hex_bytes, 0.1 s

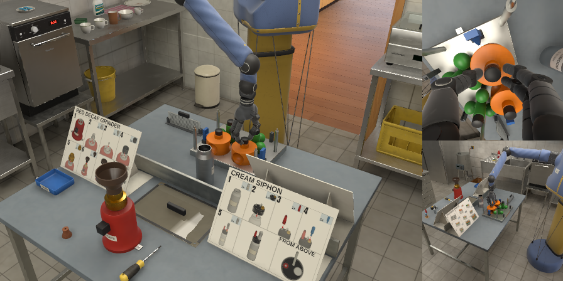R 147 1039 1648, -1 100 0, -86 -1 -51, 39, tips 0 -32 177, 15 30 178, -15 30 178. Base. Camera 1192, 0 54 84, 100 1 0

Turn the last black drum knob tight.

800800800800800800CDB8008138008007ED8008007E6800800800800
